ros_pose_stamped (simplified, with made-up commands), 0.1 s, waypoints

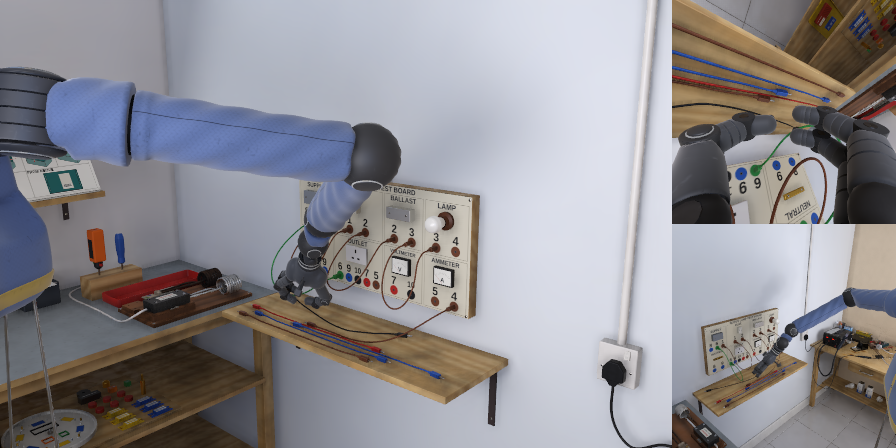R 855 -387 921, 52 34 -78, -10 93 34, 17, tips 0 -21 159, 15 19 160, -15 19 160. Base. Camera -831 -1059 1577, 92 31 -24, 32 -95 -1
pose: {position: {x: 0.8552, y: -0.3873, z: 0.9208}, orientation: {x: -0.003, y: 0.944, z: 0.181, w: 0.276}}
gripper: {position: 0.0170}
thumb: {thumb_x: 0.0000, thumb_y: -0.0207, thumb_z: 0.1587}
index: {index_x: 0.0152, index_y: 0.0188, index_z: 0.1602}
middle: {middle_x: -0.0152, middle_y: 0.0188, middle_z: 0.1597}
base: {forward: 0.0000, left: 0.0000, turn_left: 0.000}

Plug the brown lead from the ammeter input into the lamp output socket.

pose: {position: {x: 0.8773, y: -0.3825, z: 0.9042}, orientation: {x: -0.058, y: 0.954, z: 0.138, w: 0.259}}
gripper: {position: 0.0169}
thumb: {thumb_x: 0.0000, thumb_y: -0.0208, thumb_z: 0.1588}
index: {index_x: 0.0152, index_y: 0.0186, index_z: 0.1597}
middle: {middle_x: -0.0152, middle_y: 0.0189, middle_z: 0.1596}
base: {forward: 0.0002, left: -0.0001, turn_left: 0.000}
